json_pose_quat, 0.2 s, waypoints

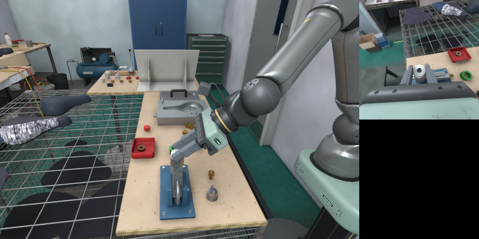R 639 126 191, 75 -7 -65, -9 -100 0, 30. Base. Camera 671 506 494, -8 -87 -49, -100 8 2
{"arm": {"position": [0.639, 0.126, 0.191], "rotation": [0.018, 0.909, -0.042, 0.415], "gripper": 0.030}, "base": [0.000, 0.000, 0.000]}

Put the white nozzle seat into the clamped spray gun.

{"arm": {"position": [0.639, 0.126, 0.190], "rotation": [0.018, 0.910, -0.041, 0.411], "gripper": 0.045}}
